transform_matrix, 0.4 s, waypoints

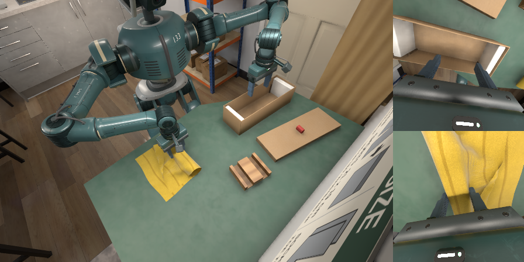R 388 -119 44, 1 0 -100, 18 -98 0, 49. L 368 290 161, 0 0 -100, 10 -99 0, 80. Base. Camera 812 -191 700, -57 23 -79, 48 88 -9
right matrix: 0.984 0.180 0.008 0.388 0.180 -0.984 0.001 -0.119 0.008 0.001 -1.000 0.044; gripper: 0.049
left matrix: 0.995 0.105 -0.003 0.368 0.105 -0.995 -0.003 0.290 -0.004 0.003 -1.000 0.161; gripper: 0.080
base: 0.000 0.000 0.000

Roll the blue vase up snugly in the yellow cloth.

right matrix: 0.984 0.179 -0.007 0.388 0.179 -0.980 0.084 -0.116 0.008 -0.084 -0.996 0.045; gripper: 0.046
left matrix: 0.995 0.105 -0.003 0.368 0.105 -0.995 -0.004 0.290 -0.004 0.003 -1.000 0.161
